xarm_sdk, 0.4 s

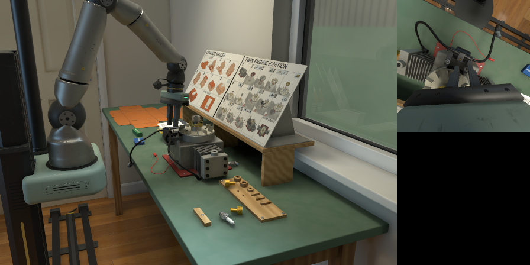R 418 87 171, -12 -7 -99, -49 87 0, 21. Base. Camera 42 -1212 539, 33 90 -29, 94 -35 0
arm.set_servo_cartesian([417.7, 86.6, 171.3, -179.8, -8.1, -150.4])
arm.set_gripper_position(164)
base.move(0.0, 0.0, 0.0)

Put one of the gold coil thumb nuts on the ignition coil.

arm.set_servo_cartesian([431.0, -7.3, 176.2, -180.2, -12.3, -161.7])
base.move(0.0, 0.1, 0.0)
